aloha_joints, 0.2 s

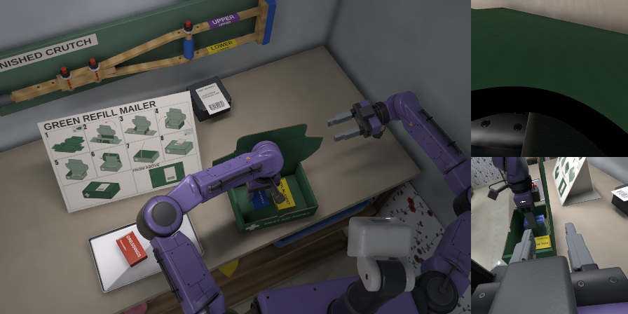R joints 94 53 89 73 13 -91 -56, 574 -170 1018, -9 96 -26, 100 9 0, 44. L joints 111 28 71 100 -44 -95 102, 475 63 864, -1 0 -100, 10 -99 0, 48. Torso joints 624. Base. Camera -110 333 2110, 50 -15 -85, -19 -98 7
[1.940, 0.490, 1.246, 1.752, -0.770, -1.652, 1.780, 0.51, 1.647, 0.919, 1.549, 1.276, 0.222, -1.585, -0.982, 0.47, 0.624, 0.000, 0.000, 0.000]

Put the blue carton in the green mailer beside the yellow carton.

[1.879, 0.490, 1.222, 1.763, -0.870, -1.579, 1.768, 0.50, 1.645, 0.921, 1.549, 1.277, 0.223, -1.586, -0.983, 0.47, 0.625, 0.000, 0.000, 0.000]
